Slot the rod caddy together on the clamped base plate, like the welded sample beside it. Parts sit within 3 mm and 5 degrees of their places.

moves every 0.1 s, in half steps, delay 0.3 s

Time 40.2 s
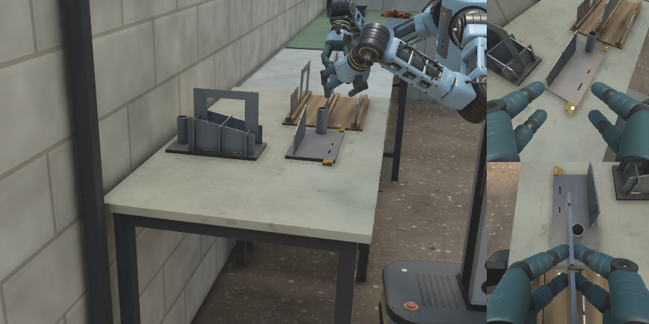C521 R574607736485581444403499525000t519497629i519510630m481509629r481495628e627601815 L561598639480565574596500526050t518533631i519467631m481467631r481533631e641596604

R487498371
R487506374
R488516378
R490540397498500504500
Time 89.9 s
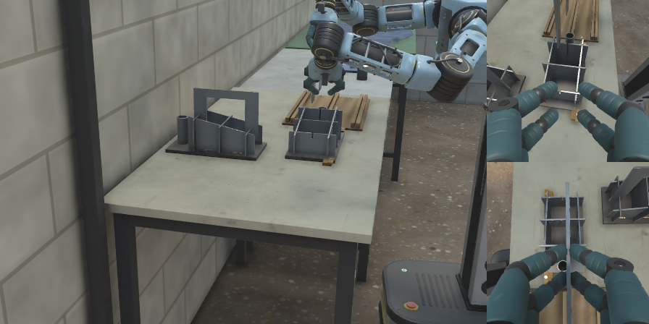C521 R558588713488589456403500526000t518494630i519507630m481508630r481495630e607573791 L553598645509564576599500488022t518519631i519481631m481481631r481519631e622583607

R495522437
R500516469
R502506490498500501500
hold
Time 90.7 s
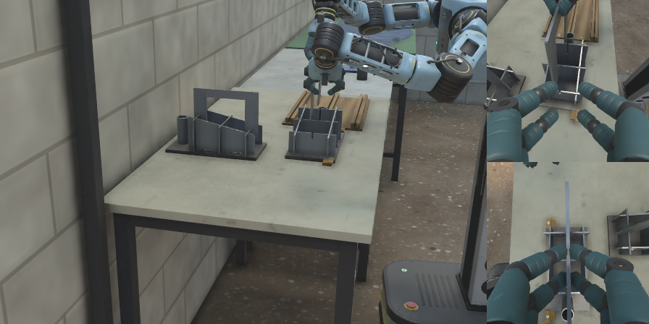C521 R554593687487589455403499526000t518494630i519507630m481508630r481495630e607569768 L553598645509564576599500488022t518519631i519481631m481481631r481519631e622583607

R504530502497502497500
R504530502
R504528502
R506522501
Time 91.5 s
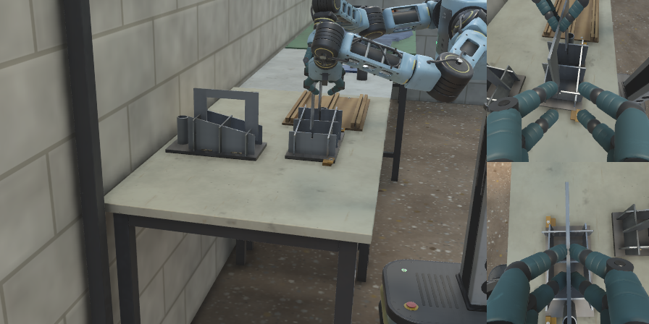C521 R554601686488588454404501527000t518494630i519507630m481508630r481495630e607574769 L553598645509564576599500488022t518519631i519481631m481481631r481519631e622583607

R503500503497500500500
hold
R504494502
hold
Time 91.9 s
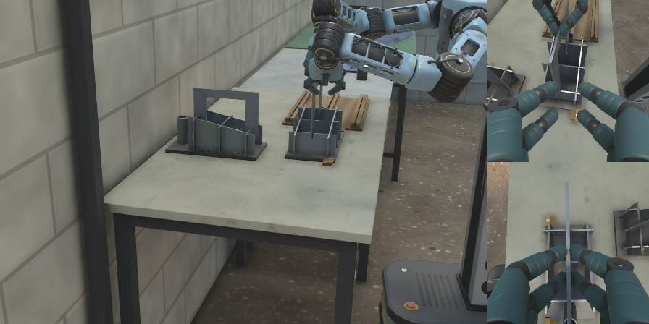C521 R554603686488588455404501527000t518494630i519507630m481508630r481494630e607574770 L553598645509564576599500488022t518519631i519481631m481481631r481519631e622583607

hold
R504496505
hold
hold
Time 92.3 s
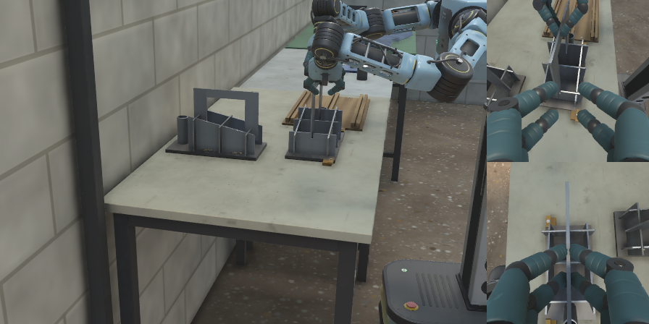C521 R554603686489588454404501527000t518494630i519507630m481508630r481494630e607575770 L553598645509564576599500488022t518519631i519481631m481481631r481519631e622583607

R504496505
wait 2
Rt500522487i500464472m500465473
R504502502
R504514502
R505526503
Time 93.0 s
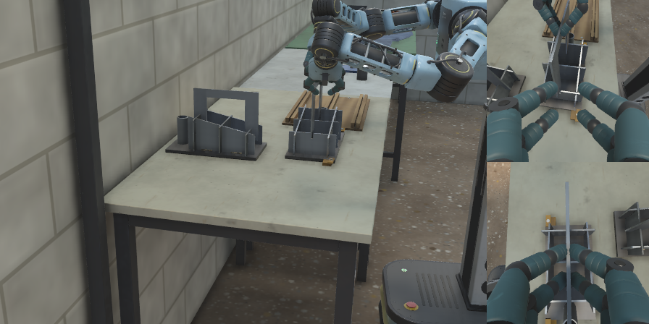C521 R554603686489588454404501527000t518494630i519507630m481508630r481494630e607575770 L553598645509564576599500488022t518519631i519481631m481481631r481519631e622583607

R504530505
R504530505
R504530502
R504526502
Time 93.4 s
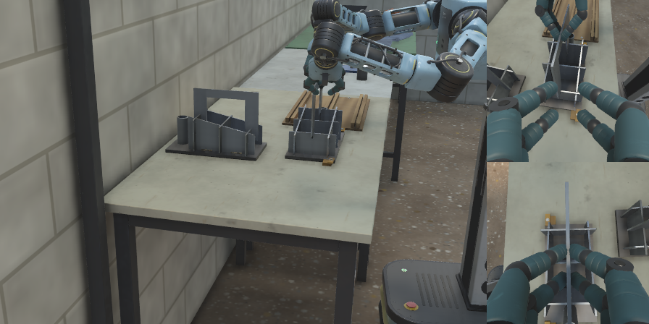C521 R555606686489588454404501527000t518494630i519507630m481508630r481494630e607576770 L553598645509564576599500488022t518519631i519481631m481481631r481519631e622583607

R504520502
R504512502t500511495i500480489m500480489r500519489
R503504503t500501500i500501500m500499500r500499500
R503500503t500498500i500502500m500502500r500498500
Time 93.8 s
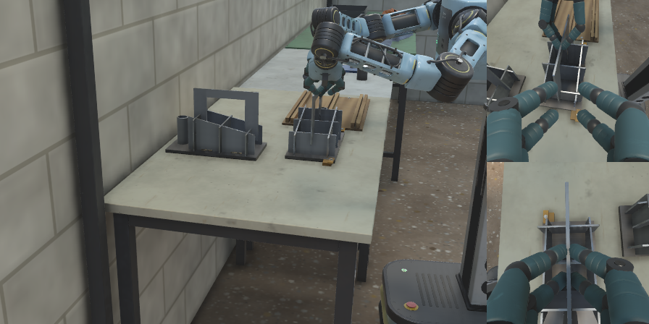C521 R554612686489588454404501527000t518494630i519507630m481508630r481494630e608580771 L553598645509564576599500488022t518519631i519481631m481481631r481519631e622583607

Rt500496500i500504500m500504500r500496500
Rt500489500i500509500m500510500r500489500
Rt500488500i500510500m500511500r500487500
Rt500492500i500507500m500507500r500491500
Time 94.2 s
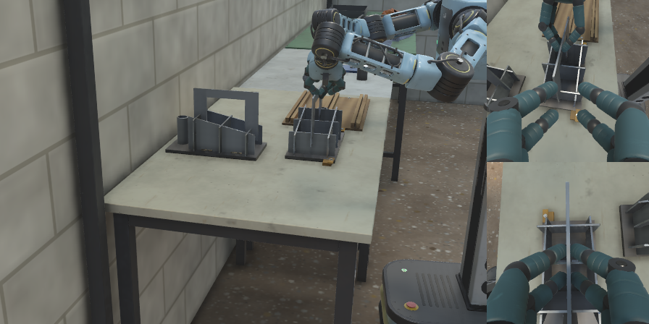C521 R555613686488588454404501527002t518492631i519510631m481510631r481492631e608580771 L553598645509564576599500488022t518519631i519481631m481481631r481519631e622583607

Rm500502500r500496500
R503482503
R503456503
R510432510t500488500i500513500m500513500r500487500
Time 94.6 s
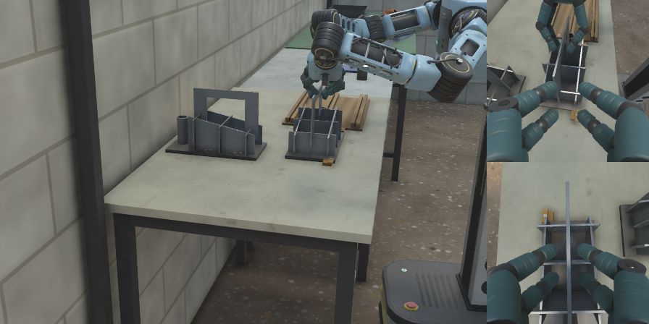C521 R554613686488588454404501527022t518481631i519518631m481519631r481481631e608580771 L553598645509564576599500488022t518519631i519481631m481481631r481519631e622583607

R525420521t500482500i500519500m500519500r500481500e491466520
R545428538t500484500
R564450559
R578476573
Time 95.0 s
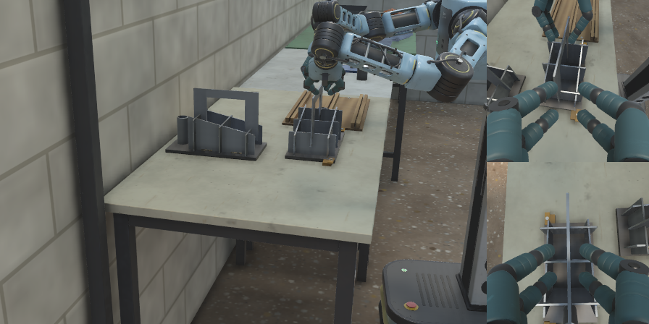C521 R555605687488588454404501527033t518475631i519524631m481524631r481476631e607578771 L553598645509564576599500488022t518519631i519481631m481481631r481519631e622583607

R584492581
R586498582 L505488493t500512500i500488500m500488500r500512500
R587500581 L512472477t500519500i500481500m500481500r500519500
R586502579 L520466455
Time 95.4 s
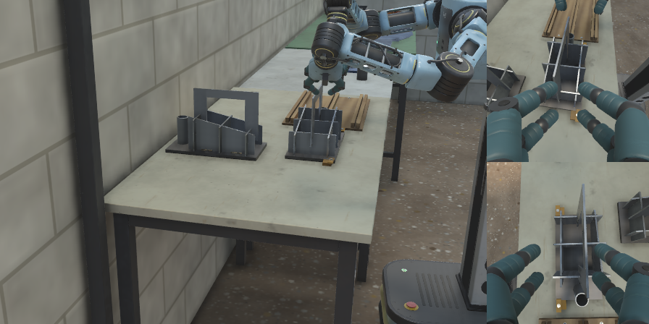C521 R566597697487588454404500527058t518463631i519537631m481537631r481462631e607578783 L553598645509564576599500488022t518519631i519481631m481481631r481519631e622583607

R586502579 L529474432
R578506570e530516571 L531486425e520470481
R561508556 L528494436e517472483
R540510537 L518496456e510478490
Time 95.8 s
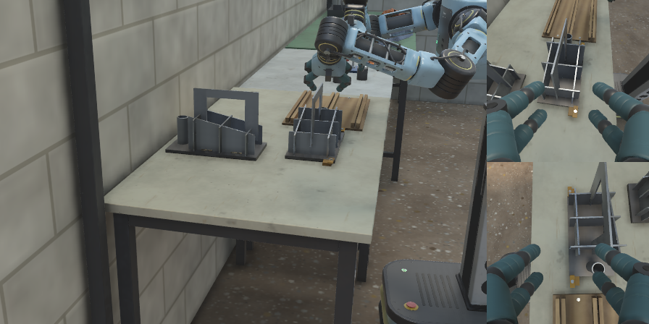C521 R581597711487587453404500527059t518462631i519537631m481538631r481462631e611584799 L554594640509564576599500488055t518536631i519465631m481465631r481535631e622581607

R519506520 L511498478e503492497
R508504509 L505500493
hold
R504500502
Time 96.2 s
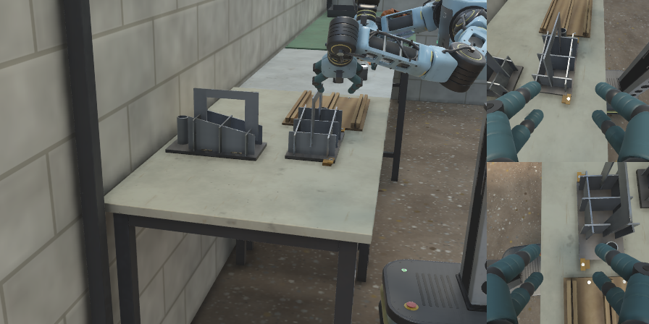C521 R591598720488588454404501527059t518462631i519537631m481538631r481462631e616586810 L558592629509564576599500488059t518538631i519463631m481463631r481537631e626577603

hold
hold
hold
L504498505
hold
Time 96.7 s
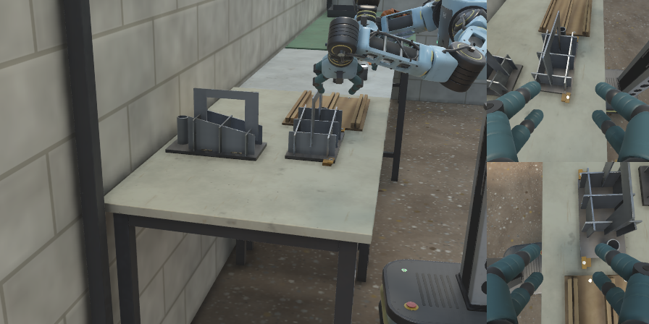C521 R592598721488588454404501527059t518462631i519537631m481538631r481462631e617587811 L559593628509564576599500488059t518538631i519462631m481463631r481537631e626576603

hold
hold
hold
hold
hold
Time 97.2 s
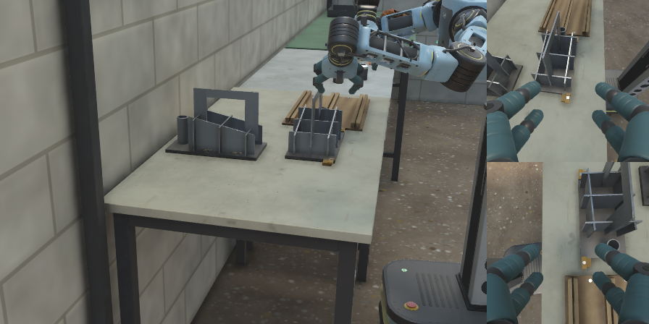C521 R592598721488588454404501527059t518462631i519537631m481538631r481462631e617587811 L559593629509564576599500488059t518538631i519462631m481463631r481537631e626576603

hold
hold
hold
hold
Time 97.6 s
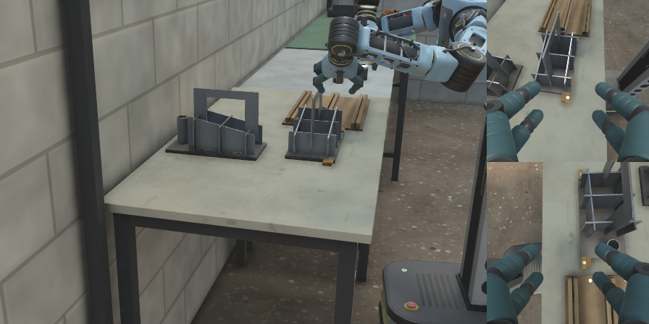C521 R592598721488588454404501527059t518462631i519537631m481538631r481462631e617587811 L559593629509564576599500488059t518538631i519462631m481463631r481537631e626576603

hold
hold
hold
hold
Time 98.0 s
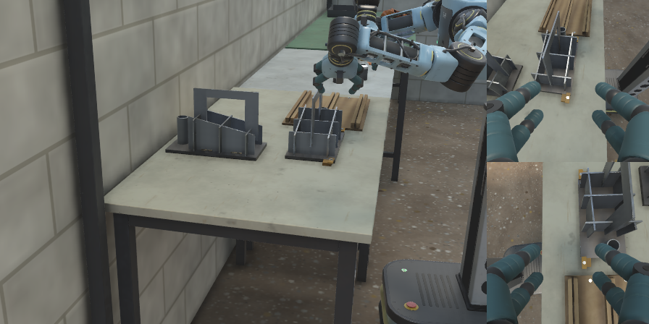C521 R592598721488588454404501527059t518462631i519537631m481538631r481462631e617587811 L559593629509564576599500488059t518538631i519462631m481463631r481537631e626576603

done
